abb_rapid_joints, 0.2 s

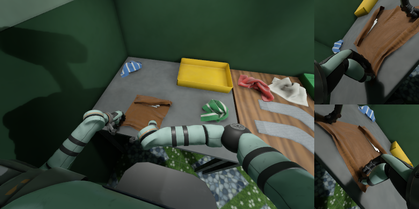R joints 63 5 -88 95 53 -109 134, 346 120 793, 0 0 -100, 99 14 0, 18, tips 13 23 105, 18 53 106, 4 54 105. L joints -10 35 -3 125 48 -77 33, 359 308 793, 0 0 -100, -99 14 0, 21, tips 12 -20 105, 18 -54 105, 4 -53 105. Torso joints 265. Base. Head 14 49. Camera 118 21 1382, 56 16 -81, 25 -97 -2
T_ROB_R: MoveAbsJ [63.3,4.9,-87.7,94.7,52.7,-108.9,133.8], vmax, fine, tool0;
T_ROB_R: g_MoveTo 17.7;
T_ROB_R: Set_thumb [12.6,22.8,105.1];
T_ROB_R: Set_index [17.5,52.6,105.8];
T_ROB_R: Set_middle [3.6,53.5,105.3];
T_ROB_L: MoveAbsJ [-10.3,34.6,-3.2,124.6,47.9,-76.6,33.0], vmax, fine, tool0;
T_ROB_L: g_MoveTo 20.6;
T_ROB_L: Set_thumb [12.1,-20.3,105.0];
T_ROB_L: Set_index [17.9,-53.7,105.3];
T_ROB_L: Set_middle [3.5,-53.4,105.3];
Set_torso [265.0];
Set_base [0.0,0.0,0.0];
Set_head [14.3,48.6];

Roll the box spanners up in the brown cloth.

T_ROB_R: MoveAbsJ [64.4,5.0,-88.3,94.1,53.0,-107.8,133.9], vmax, fine, tool0;
T_ROB_R: g_MoveTo 6.4;
T_ROB_R: Set_thumb [12.6,29.8,105.1];
T_ROB_R: Set_index [17.5,45.6,105.8];
T_ROB_R: Set_middle [3.6,48.5,105.3];
T_ROB_L: MoveAbsJ [-9.6,34.6,-3.4,123.7,47.9,-76.3,32.7], vmax, fine, tool0;
T_ROB_L: g_MoveTo 9.7;
T_ROB_L: Set_thumb [13.1,-27.3,105.0];
T_ROB_L: Set_index [17.9,-48.7,105.3];
T_ROB_L: Set_middle [3.5,-48.4,105.3];
Set_torso [263.8];
Set_base [-0.1,0.0,0.0];
Set_head [14.2,48.6];
